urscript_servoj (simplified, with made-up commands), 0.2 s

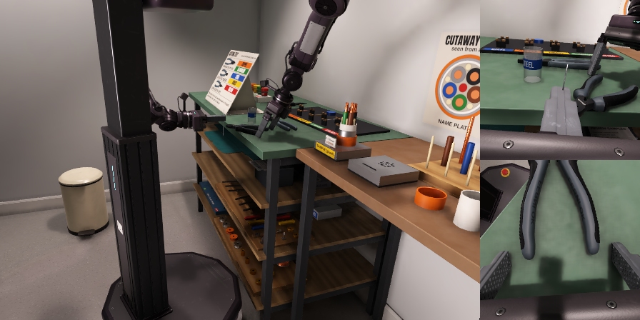R joints 58 34 -105 84 -45 2 18, 364 -78 865, -19 38 -90, 90 44 0, 110. L joints -18 22 -66 66 63 37 39, 282 83 888, 93 -38 0, -38 -93 0, 0. Torso joints 931. Base. Camera -422 -959 1187, 57 75 -35, 80 -60 2
right: servoj([1.0124, 0.6017, -1.8378, 1.4588, -0.7823, 0.0303, 0.3145])
right: rq_move(1)
left: servoj([-0.3129, 0.3864, -1.1537, 1.1497, 1.0953, 0.6518, 0.6755])
left: rq_move(255)
set_torso([0.931])
set_base([0.000, 0.000, 0.0000])

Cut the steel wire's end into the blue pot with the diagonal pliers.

right: servoj([1.0133, 0.5985, -1.8367, 1.4565, -0.7849, 0.0306, 0.3170])
left: servoj([-0.3133, 0.3846, -1.1512, 1.1447, 1.0958, 0.6552, 0.6788])
set_base([0.000, 0.000, -0.0001])
